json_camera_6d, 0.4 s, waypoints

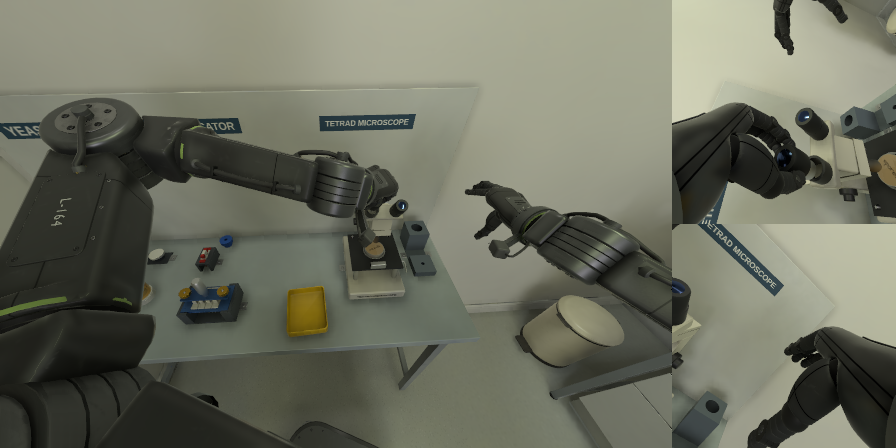R 299 -24 484, -4 21 98, -3 -98 21, 81, tips 12 -10 103, 17 89 104, 3 90 105, -11 90 102, -24 88 86. L 84 -49 481, -2 23 97, -84 52 -14, 23, tips 14 -21 104, 21 -57 105, 5 -56 105, -9 -36 47, -19 -35 43. Base. Camera 637, 0 -73 -68
{"right": {"position": [0.299, -0.024, 0.484], "rotation": [-0.999, 0.023, -0.045, -0.032, -0.977, 0.210], "gripper": 0.081, "thumb": [0.012, -0.010, 0.103], "index": [0.017, 0.089, 0.104], "middle": [0.003, 0.090, 0.105], "ring": [-0.011, 0.090, 0.102], "little": [-0.024, 0.088, 0.086]}, "left": {"position": [0.084, -0.049, 0.481], "rotation": [0.537, 0.824, -0.184, -0.844, 0.518, -0.140], "gripper": 0.023, "thumb": [0.014, -0.021, 0.104], "index": [0.021, -0.057, 0.105], "middle": [0.005, -0.056, 0.105], "ring": [-0.009, -0.036, 0.047], "little": [-0.019, -0.035, 0.043]}, "base": [0.000, 0.000, 0.000]}

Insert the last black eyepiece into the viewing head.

{"right": {"position": [0.299, -0.024, 0.483], "rotation": [-0.999, 0.024, -0.049, -0.034, -0.978, 0.207], "gripper": 0.081, "thumb": [0.012, -0.010, 0.103], "index": [0.017, 0.089, 0.104], "middle": [0.003, 0.090, 0.105], "ring": [-0.010, 0.090, 0.102], "little": [-0.023, 0.088, 0.086]}, "left": {"position": [0.088, -0.049, 0.481], "rotation": [0.532, 0.830, -0.170, -0.847, 0.517, -0.125], "gripper": 0.008, "thumb": [0.014, -0.036, 0.101], "index": [0.019, -0.049, 0.103], "middle": [0.005, -0.049, 0.103], "ring": [-0.009, -0.037, 0.047], "little": [-0.018, -0.034, 0.043]}, "base": [0.000, 0.000, 0.000]}
